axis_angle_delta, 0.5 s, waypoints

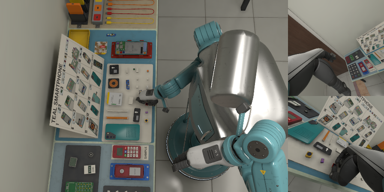R 318 -175 832, 6 11 -99, 87 -49 0, 4, tips 18 33 106, 18 61 108, 6 43 74. L 256 198 1483, 0 0 -100, -100 0 0, 96, tips 15 12 123, 21 -106 124, 4 -106 125. Base. Camera 387 268 2296, -4 -32 -95, -97 24 -4

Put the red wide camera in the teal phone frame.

right position: 0.0 0.0 -0.2; rotation: 0.95 0.30 0.05 0.1; gripper: 0.0; thumb: 0.0 0.5 0.0; index: 0.1 -0.5 0.0; middle: 0.0 0.0 0.0
left position: 0.0 0.0 0.0
